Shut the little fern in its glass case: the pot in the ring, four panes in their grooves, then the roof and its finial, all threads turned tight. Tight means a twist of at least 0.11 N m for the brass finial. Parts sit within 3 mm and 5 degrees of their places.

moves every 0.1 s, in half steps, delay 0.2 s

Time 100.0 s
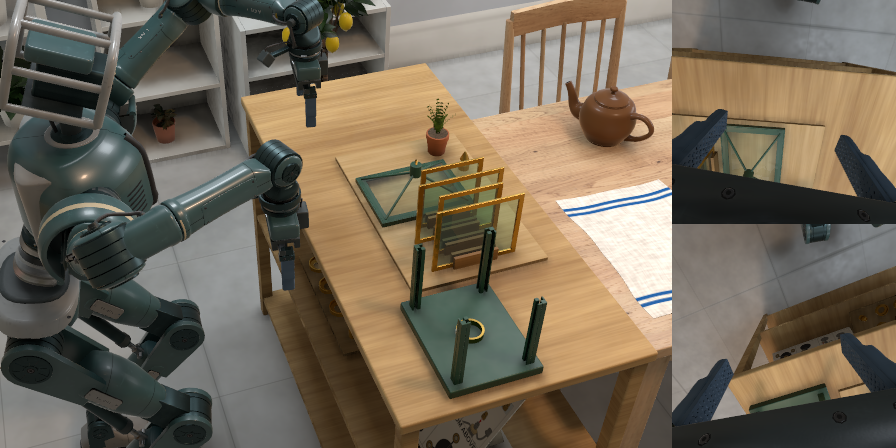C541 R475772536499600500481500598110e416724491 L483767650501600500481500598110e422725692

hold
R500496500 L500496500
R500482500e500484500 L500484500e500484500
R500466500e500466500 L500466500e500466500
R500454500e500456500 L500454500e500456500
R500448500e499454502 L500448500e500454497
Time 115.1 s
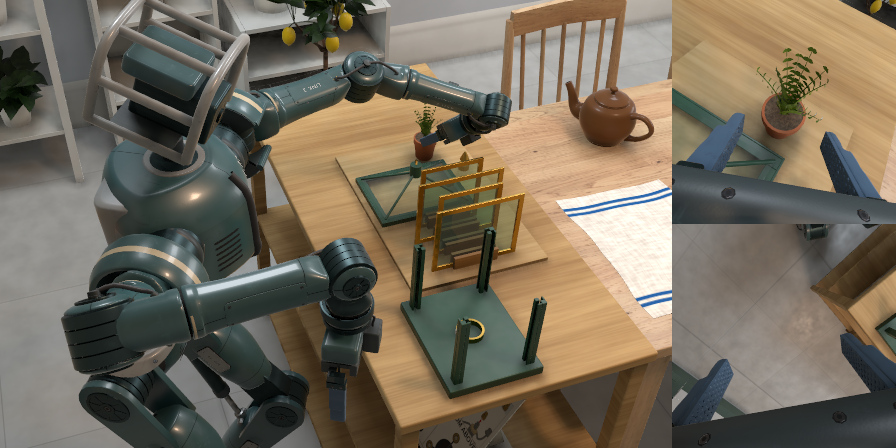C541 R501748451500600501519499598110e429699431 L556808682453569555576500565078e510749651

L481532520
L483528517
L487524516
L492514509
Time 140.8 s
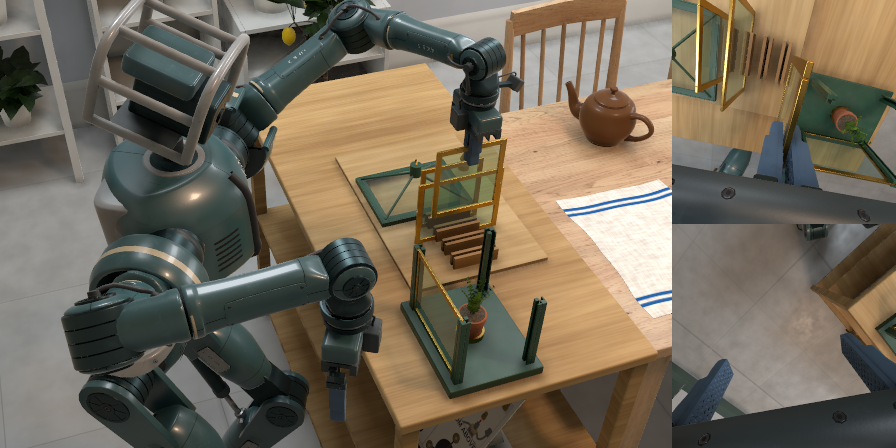C541 R501748451500600501519500598110e429699431 L560752584501600501533500406005e508711637

L477472430
L480486442
L487502461
L495514481
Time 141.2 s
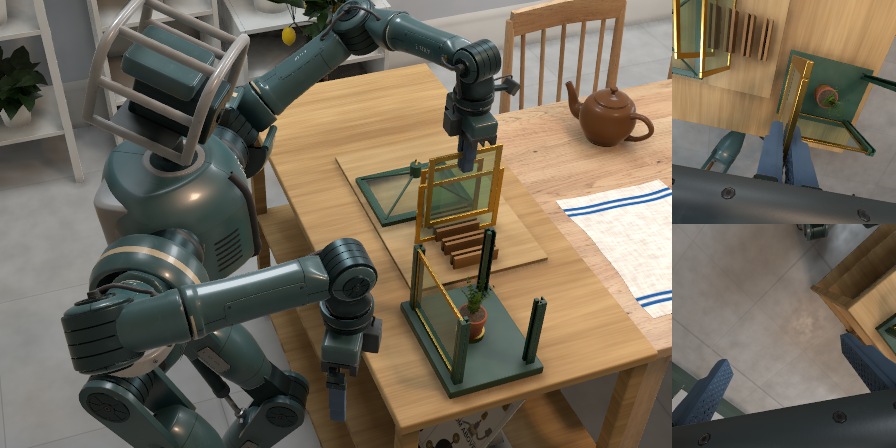C541 R501748450500600501519500598110e429699431 L556746570501600501533500406005e510707629

hold
L500504500
hold
hold
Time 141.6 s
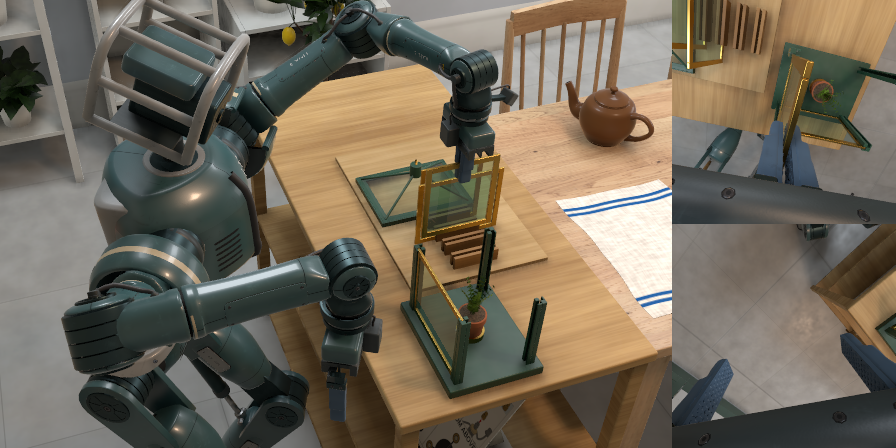C541 R501748451500600501519500598110e429699431 L554748566501600500533500406005e511707626

L499510502498502499500
L499520502e498502509
L500522500
L500518500
L500518500
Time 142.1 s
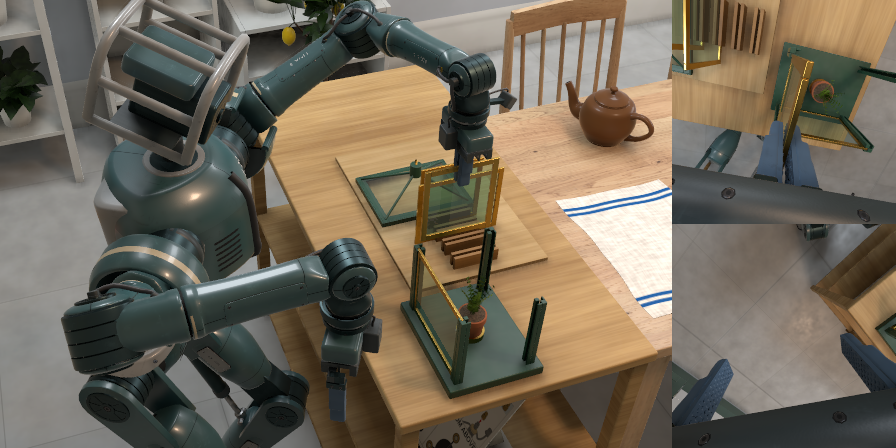C541 R501748451500600501519499598110e429699431 L554750566501600500532499405005e511707627

L502520501
L500532500
L498548499
L500566500
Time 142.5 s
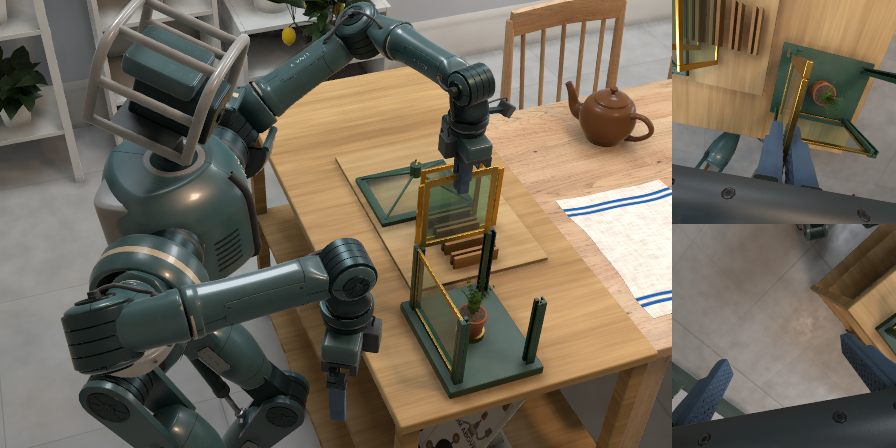C541 R501748451500600501519499598110e429699431 L555755566501600500532499405005e512710628

L502578501
L499582502
L497582500
L500578500e512526502
